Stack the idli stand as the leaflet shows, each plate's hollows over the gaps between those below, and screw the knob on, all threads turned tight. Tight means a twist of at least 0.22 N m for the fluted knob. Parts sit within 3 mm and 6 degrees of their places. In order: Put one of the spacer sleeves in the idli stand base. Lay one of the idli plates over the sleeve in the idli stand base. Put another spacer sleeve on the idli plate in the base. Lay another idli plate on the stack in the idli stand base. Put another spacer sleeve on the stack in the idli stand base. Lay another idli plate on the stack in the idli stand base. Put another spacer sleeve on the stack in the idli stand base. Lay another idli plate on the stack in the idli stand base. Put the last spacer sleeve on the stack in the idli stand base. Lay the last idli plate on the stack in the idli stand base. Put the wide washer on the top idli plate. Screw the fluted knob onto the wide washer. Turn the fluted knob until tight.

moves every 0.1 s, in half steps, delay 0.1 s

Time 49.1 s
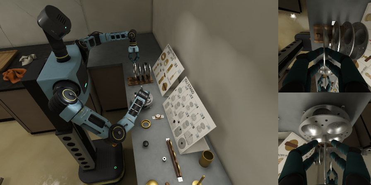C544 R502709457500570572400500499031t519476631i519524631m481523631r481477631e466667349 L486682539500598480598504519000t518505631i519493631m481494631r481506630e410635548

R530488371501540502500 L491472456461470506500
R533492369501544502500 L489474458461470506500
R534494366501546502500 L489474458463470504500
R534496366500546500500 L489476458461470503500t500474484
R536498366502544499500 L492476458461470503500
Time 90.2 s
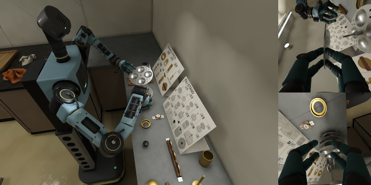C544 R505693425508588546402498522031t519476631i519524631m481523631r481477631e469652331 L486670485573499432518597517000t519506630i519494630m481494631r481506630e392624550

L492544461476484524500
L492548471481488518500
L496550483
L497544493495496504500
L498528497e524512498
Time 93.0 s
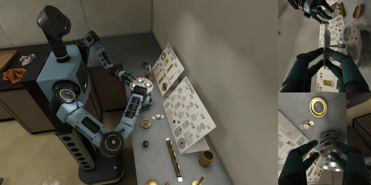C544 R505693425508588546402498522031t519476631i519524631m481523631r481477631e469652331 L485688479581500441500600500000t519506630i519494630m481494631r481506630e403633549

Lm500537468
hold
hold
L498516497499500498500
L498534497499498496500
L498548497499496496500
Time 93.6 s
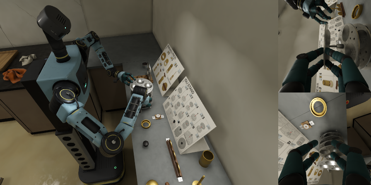C544 R504693425508588546402498522031t519476631i519524631m481523631r481477631e469652331 L485690479581500441500600500000t519506630i519494630m481494631r481506630e404634549

L498548497
L496540498
L496528498500498497500
hold
hold
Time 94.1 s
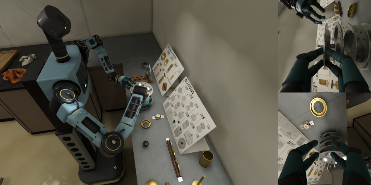C544 R505693425508588546402498522031t519476631i519524631m481523631r481477631e469652331 L485699478582498443502600499000t519506630i519494630m481494631r481506630e409641547

hold
L499500498t500484491i500529480m500530478r500471480
Lt500494498i500511495m500511495r500489495
Lt500501500i500499500m500499500r500501500
Lt500503500i500497500m500497500r500503500
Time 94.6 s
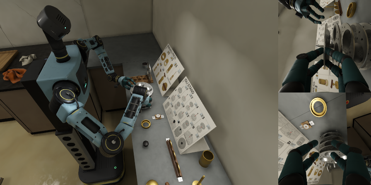C544 R505693425508588546402498522031t519476631i519524631m481523631r481477631e469652331 L485700478582497443503600499000t519507630i519493631m481493631r481507631e410641547

Lt500505500i500496500m500496500r500505500
Lt500508500i500493500m500492499r500507500
Lt500507501
Lt500503501i500496500m500496500
R500496500 L494498499t500501501
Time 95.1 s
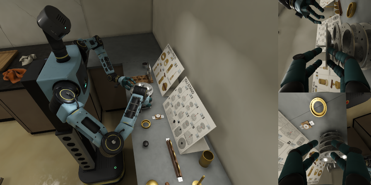C544 R505693425508588546402498522031t519476631i519524631m481523631r481477631e469652331 L485700478582497443503600499014t519515631i519485631m481485631r481515631e410641547

R511484501 L483500508
R528468503503502500500 L469500519
R551448506502504499500 L457498529
R564436510 L451488534500502500500
R564442510500500500500 L462462526498504501500
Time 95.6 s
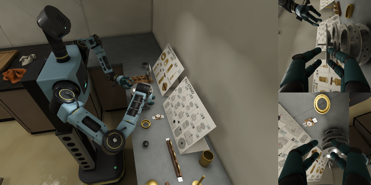C544 R510687426509588546403497523031t519476631i519524631m481523631r481477631e471651332 L480700482582498443502600500015t519516631i519485631m481485631r481515631e407640548

R553458509498496501500 L477438516
R531478503 L491432505
L494444499502498499500
L496466498
hold
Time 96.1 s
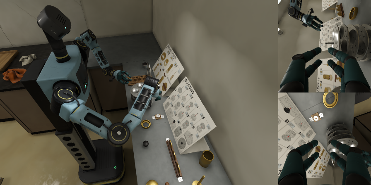C544 R519681428507589546402497522031t519476631i519524631m481523631r481477631e476647339 L476689485582499443501600500015t519516631i519485631m481485631r481515631e397630550

hold
hold
hold
hold
R498498497
B501505500
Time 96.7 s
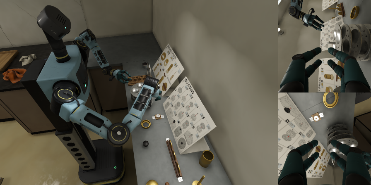C544 R519681428508589546402497522031t519476631i519524631m481523631r481477631e476647338 L476688485582498443502600500015t519516631i519485631m481485631r481515631e396629550

B504513500
B507522500
B509531500
B511540499
B513547499
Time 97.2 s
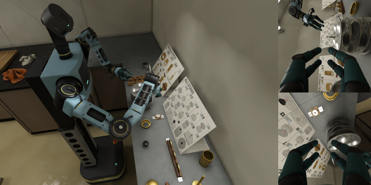C544 R521681437507588546402497522031t519476631i519524631m481523631r481477631e477647347 L478688494582498443502600500015t519516631i519485631m481485631r481515631e397629558

B515553499
B517558500
B518562500
B518564500
B518565499
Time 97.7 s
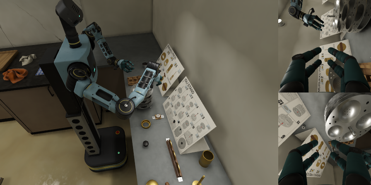C544 R525681467508589546402497522031t519476631i519524631m481523631r481477631e481647375 L482688524582498443502600500015t519516631i519485631m481485631r481515631e401629586

R497498500 B518564499
B518561499
B517557500
B515552500
B513546500
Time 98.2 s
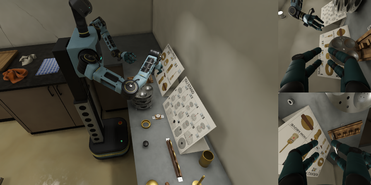C544 R529681500508589546403497522031t519476631i519524631m481523631r481477631e485647408 L486688557582498442502600500015t519516631i519485631m481485631r481515631e406629619

B511539499
B509530499
B506521500
B503512500
hold
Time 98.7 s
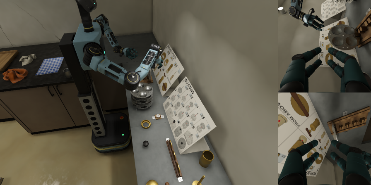C544 R531681517508589546403497522031t519476631i519524631m481523631r481477631e487647426 L488688574582498442502600500015t519516631i519485631m481485631r481515631e409629638

hold
hold
hold
hold
R498500494501512504500 L512494493499502511500
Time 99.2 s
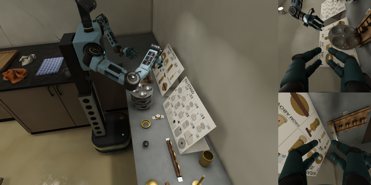C544 R531681516508589546403497522031t519476631i519524631m481523631r481477631e487647428 L488688574582498442502600500015t519516631i519485631m481485631r481515631e409629639

R496502485499524508500 L523488481497504525500
R496502475500536513500 L535482470496506537500
R496504473500542516500 L539478466495508542500
R496504473500544516500 L542478466495508545500
R494504474500544516500 L543478468496508547500
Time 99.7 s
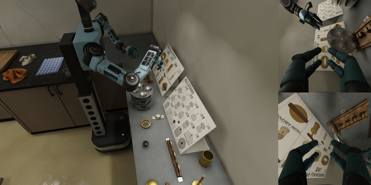C544 R531681513511589544410490542031t519476631i519524631m481523631r481477631e486647425 L495686569578514439481598497015t519516631i519484631m481485631r481515631e408627639

R494504474500544516500 L541480468498508545500
R494504474500544516500 L539480469499506544500
R497504477501540514500 L534482473501502540500e535498503
R497504480502536512500 L530486476503498536500e542492502
R499504483500532510500 L524488478503498533500e545484502
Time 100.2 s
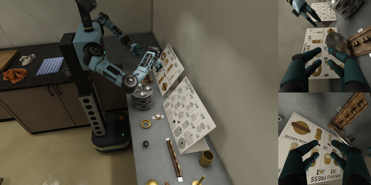C544 R530682508514591540430481568031t519476631i519524631m481523631r481477631e484648422 L503682563567537435450587498015t519516631i519484631m481485631r481515631e412627640

R499504483500534510500 L521490478505498535500
R499504483502540512500 L523488474507498541500
R499504480503544510500 L524488473509496544500
R501506479503546510500 L525490470512494544500
R504508479503546510500 L523492471514492543500
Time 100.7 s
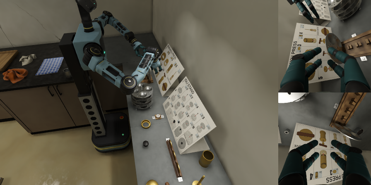C544 R531683504518591536454475585031t519476631i519524631m481523631r481477631e482649420 L509681558555557439428569500015t519516631i519484631m481485631r481515631e423624639

R505508481502546509500 L523492471514492543500
R506508482503546507500 L520492474517490543500e586470470
R508508484502548506500 L520492474518488542500e587466464
R509508485504548505500e497504500 L518494475521486539500e586462460
R507506487504548505500 L516496475523486538500
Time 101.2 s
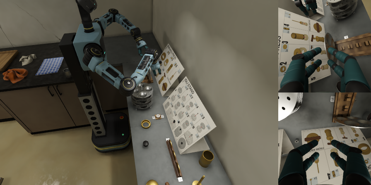C544 R533685500524592531487471595031t519476631i519524631m481523631r481477631e481650419 L513680553537579450409542500015t519516631i519484631m481485631r481515631e440618634

R507508487504548505500 L513496477524484537500
R507508487504548505500 L511498478525484534500
R510508487504546505500 L512498480526482533500
R510508487502546503500 L511500478528482532500
R510508487502546503500 L511502478529482533500
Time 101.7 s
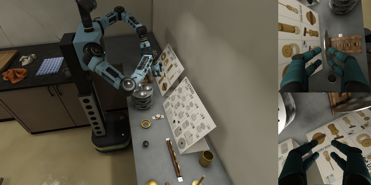C544 R535687497530592524522469592031t519476631i519524631m481523631r481477631e480651419 L516680549518593469402517494015t519516631i519484631m481485631r481515631e456611624

R510508487502548503500 L509506480528484532500
R508508488504548505500 L506516485522488524500
R508508488504548505500 L503528490514492514500
R509508485502548503500 L500526497
R509508485502548503500
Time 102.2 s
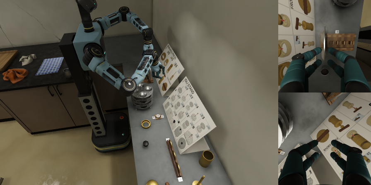C544 R538689494534593514554468578031t519476631i519524631m481523631r481477631e481654422 L518684545502599486401500486015t519516631i519484631m481485631r481515631e468609610

R508508484502548503500
R508508481501548502500
R510508477501548502500
R508508475503548500500
R509508473503548500500
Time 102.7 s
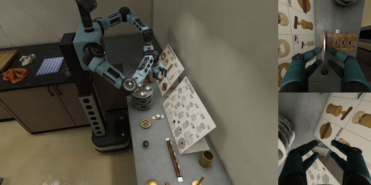C544 R541691490535593503579468553031t519476631i519524631m481523631r481477631e481656425 L518685546502599486401500486015t519516631i519484631m481485631r481515631e469610609

R508510471503548500500
R508510468503548500500
R508508468502546499500
R508510465502548499500
R509514467502546499500
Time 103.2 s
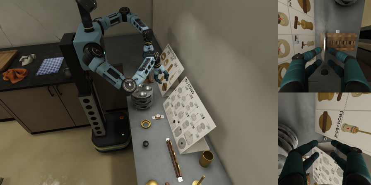C544 R543694483534594493592468521031t519476631i519524631m481523631r481477631e480658426 L518685546502599486401500486015t519516631i519484631m481485631r481515631e469610609

R515526468500542500500e501502504
R522540470500532500500e502504509
R528550475500520500500
R531558481
R532562485
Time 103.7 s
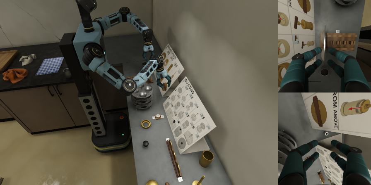C544 R547701476531594485595468497031t519476631i519524631m481523631r481477631e480659427 L518685546502599486401500486015t519516631i519484631m481485631r481515631e469610609

R532562485
R532562485
R532560485
R528556488
R522548490
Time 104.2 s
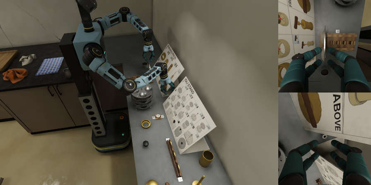C544 R555715473531594485595468496031t519476631i519524631m481523631r481477631e480661431 L518685546502599486401500486015t519516631i519484631m481485631r481515631e469610609

R513530494
R506514498
hold
hold
hold
hold
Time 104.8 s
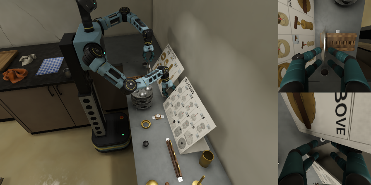C544 R558720472531594485595468497031t519476631i519524631m481523631r481477631e480662433 L518685546502599486401500486015t519516631i519484631m481485631r481515631e469610609

hold
L496500501
R497498502
hold
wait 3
R501512494
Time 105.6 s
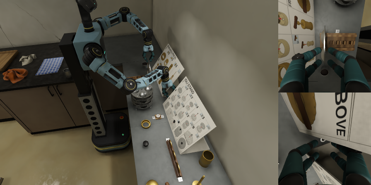C544 R558720472531594485595468497031t519476631i519524631m481523631r481477631e480662433 L518685546502599486401500486015t519516631i519484631m481485631r481515631e469610610

R503526490
R503538488
R503540488
R503536490
R504530492
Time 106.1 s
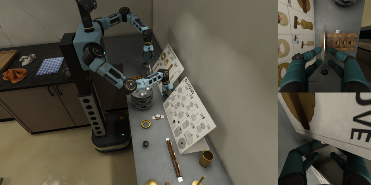C544 R559727470531594485595468497031t519476631i519524631m481523631r481477631e480663434 L518685546502599486401500486015t519516631i519484631m481485631r481515631e469610610

R502526493500502497500
R501522494
R499514496
R499506498500500500500
hold
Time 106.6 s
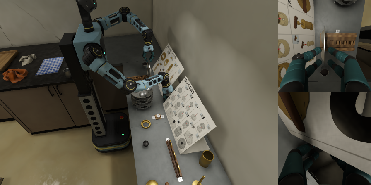C544 R559732469532594485594467496031t519476631i519524631m481523631r481477631e479665435 L518685546502599486401500486015t519516631i519484631m481485631r481515631e469610610

hold
R497498500
Rt500506500i500495500m500494500r500505500
Rt500512500i500489500m500488500r500511500
Rt500511500i500489500r500511500
Rt500501500i500498500m500497500r500502500
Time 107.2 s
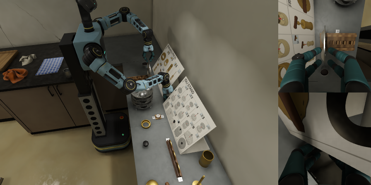C544 R559732469532594485594467496018t519484631i519518631m481516631r481483631e479665436 L518685546502599486401500486015t519516631i519484631m481485631r481515631e469610610

Rt500503498i500494497m500495497r500505498
Rt500507496i500487494m500490495r500509495
Rt500509496i500486494m500488494r500512494
Rt500510497i500486495m500489496r500511496
Rt500510497m500494498r500507498
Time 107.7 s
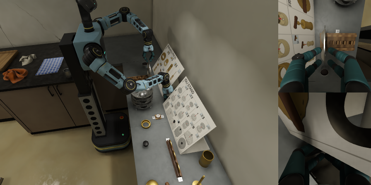C544 R559732469532594485594467496014t519485630i519515630m481506627r481493627e479665436 L518685546502599486401500486015t519516631i519484631m481485631r481515631e469610610

Rr500506498
hold
hold
R495480504
R491462507
R487442513
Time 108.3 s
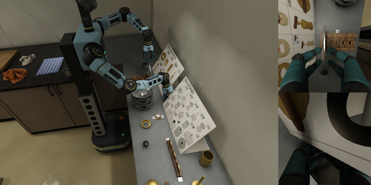C544 R559731469532594485594467496013t519486630i519516630m481506628r481494628e479665435 L518685546502599486401500486015t519516631i519484631m481485631r481515631e469610610

R483432514e506482482
R475422517
R467416519
R457410519
R451408522
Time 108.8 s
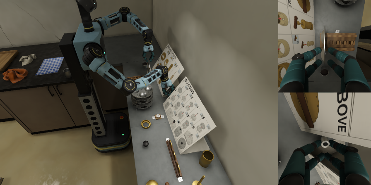C544 R555717472532593485594467496013t519486630i519516630m481506628r481494628e479662431 L518685546502599486401500486015t519516631i519484631m481485631r481515631e469610610

R447404520
R448404516501504502500
R454410503502516503500
R464420490507528505500
R473432476508538507500
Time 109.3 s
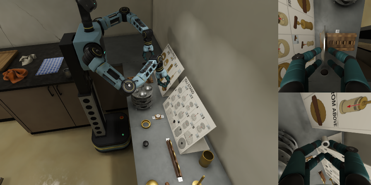C544 R545697476532594485594467494013t519486630i519516630m481506628r481494628e479659426 L518685546502599486401500486015t519516631i519484631m481485631r481515631e469610610

R479440468509542508500e509484493
R483446463509546508500e510476487 Le502496496
R483446463511546507500e511468481
R480446462511546507500e510464477
R474444464510544510500e508460475
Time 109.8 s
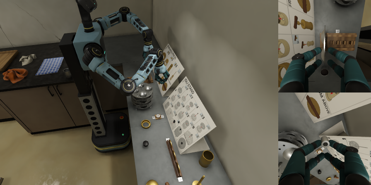C544 R541684470523596483589472464013t519486630i519516630m481506628r481494628e480655423 L518685546502599486401500486015t519516631i519484631m481485631r481515631e469609609

R464442467509544511500e508448468
R449438472508544514500e505432458
R425438480508542517500e500416449
R402442486506538521500e491412443
R383462494506534521500e479426445
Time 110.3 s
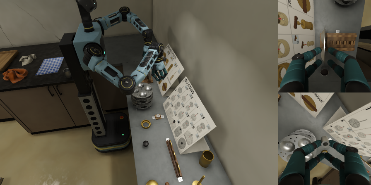C544 R532672463511598485574482436013t519486630i519516630m481506628r481494628e481643415 L518685546502599486401500486015t519516631i519484631m481485631r481515631e469609609

R374490499505532519500e468436444
R373524504504530515500e460454447
R379546509505526509500e460478460
R401554510504520505500e464496467
R425554509502516503500
